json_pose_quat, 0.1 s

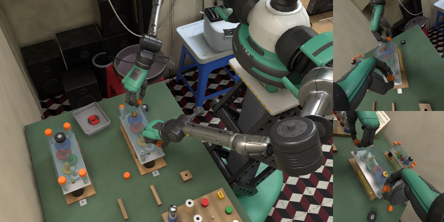R 427 -168 143, 0 1 -100, 88 47 0, 16, tips 14 31 124, 23 63 126, 6 62 125, -10 43 56, -22 42 51. L 427 38 143, 0 1 -100, -33 94 1, 15, tips 15 -31 124, 23 -62 125, 6 -61 125, -10 -42 56, -22 -42 51. Base. Camera 664 627 1085, -26 -58 -77, -91 41 0
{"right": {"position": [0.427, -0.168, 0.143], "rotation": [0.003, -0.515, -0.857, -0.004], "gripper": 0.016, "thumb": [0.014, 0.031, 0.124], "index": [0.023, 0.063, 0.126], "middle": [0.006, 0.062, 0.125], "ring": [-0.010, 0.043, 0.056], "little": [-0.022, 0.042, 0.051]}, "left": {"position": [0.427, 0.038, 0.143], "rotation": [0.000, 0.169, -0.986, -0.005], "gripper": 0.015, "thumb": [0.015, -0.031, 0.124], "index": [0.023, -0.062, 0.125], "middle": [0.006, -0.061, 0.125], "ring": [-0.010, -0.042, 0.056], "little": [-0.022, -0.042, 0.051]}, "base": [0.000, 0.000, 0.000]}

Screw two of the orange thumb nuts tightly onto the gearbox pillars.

{"right": {"position": [0.424, -0.166, 0.143], "rotation": [0.002, -0.619, -0.786, -0.004], "gripper": 0.001, "thumb": [0.017, 0.039, 0.122], "index": [0.022, 0.055, 0.124], "middle": [0.006, 0.058, 0.123], "ring": [-0.010, 0.042, 0.056], "little": [-0.021, 0.042, 0.051]}, "left": {"position": [0.426, 0.039, 0.142], "rotation": [0.006, 0.052, -0.999, -0.003], "gripper": 0.000, "thumb": [0.016, -0.048, 0.119], "index": [0.022, -0.053, 0.122], "middle": [0.006, -0.054, 0.123], "ring": [-0.010, -0.042, 0.057], "little": [-0.021, -0.041, 0.051]}}
